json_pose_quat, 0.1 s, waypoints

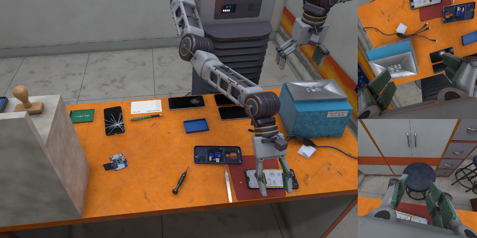R 915 -82 98, 70 8 -71, -9 -98 -19, 54. L 581 75 269, 0 0 -100, 0 -100 0, 112. Camera 1297 -386 779, -71 7 -71, 11 99 -1
{"right": {"position": [0.915, -0.082, 0.098], "rotation": [0.074, -0.921, 0.077, -0.373], "gripper": 0.054}, "left": {"position": [0.581, 0.075, 0.269], "rotation": [0.000, -1.000, -0.001, 0.001], "gripper": 0.112}}

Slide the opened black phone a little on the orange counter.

{"right": {"position": [0.902, -0.070, 0.085], "rotation": [0.019, -0.932, 0.052, -0.359]}, "left": {"position": [0.581, 0.074, 0.269], "rotation": [0.000, -1.000, -0.001, 0.000]}}
